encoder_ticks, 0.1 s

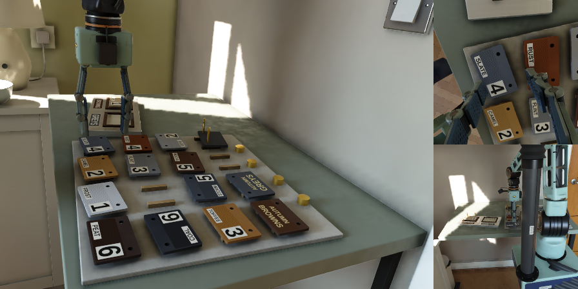R joints 11 5 29 126 -3 49 -64, 369 105 67, 0 1 -100, 99 -10 0, 64. Torso joints 261. Base. Camera 195 -588 319, 50 78 -37, 86 -50 11
2173,2110,2381,3476,2012,2611,1322,64,261,0,0,2048

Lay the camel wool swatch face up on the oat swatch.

2228,2059,2344,3533,2037,2603,1191,64,261,0,0,2048
